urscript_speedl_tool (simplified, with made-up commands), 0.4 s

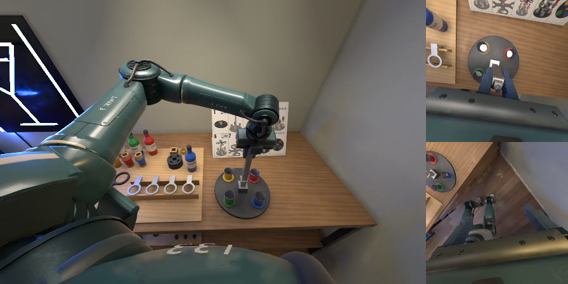R 381 136 19, 0 100 0, 87 0 -50, 110. L 130 365 363, 2 97 25, 100 -1 -5, 20. Base. Head 30 40. Camera 595, 0 64 77, 100 0 0

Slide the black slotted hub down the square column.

right: speedl(in_tool([0.000, 0.000, 0.000, 0.00, 0.00, 0.00]), a=5)
right: rq_move(0)
left: speedl(in_tool([-0.003, 0.000, 0.016, 0.00, 0.00, 0.00]), a=5)
left: rq_move(158)
set_base([0.000, 0.000, 0.000])
set_head([0.00, 0.00])
